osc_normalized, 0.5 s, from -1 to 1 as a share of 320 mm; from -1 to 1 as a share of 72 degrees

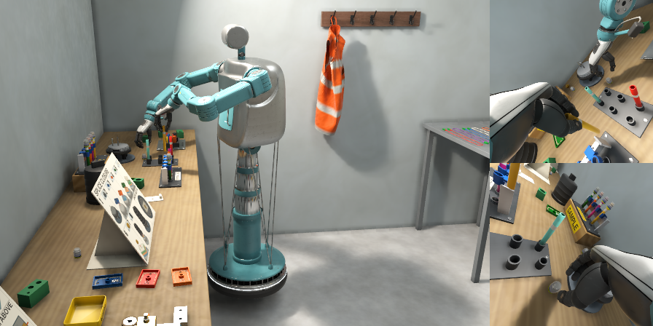R 503 -274 940, 0 0 -100, 85 52 0, 33, tips 15 23 124, 21 71 125, 4 71 125. L 439 -44 1076, 0 -1 -100, -86 51 0, 7, tips 15 -36 125, 21 -58 125, 4 -58 125. Base. Camera 937 2237 1639, -36 -88 -31, -92 38 0

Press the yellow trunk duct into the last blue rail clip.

[0.020, 0.014, -0.071, 0.000, 0.000, -0.014, 0.31, 0.000, 0.000, 0.000, 0.000, 0.000, 0.000, 0.000, 0.000, 0.000, -0.025, 0.169, -0.005, 0.005, -0.001, 0.007, 1.00, 0.000, 0.000, 0.000, 0.000, 0.000, 0.000, 0.000, 0.000, 0.000, 0.000, 0.000, 0.000]
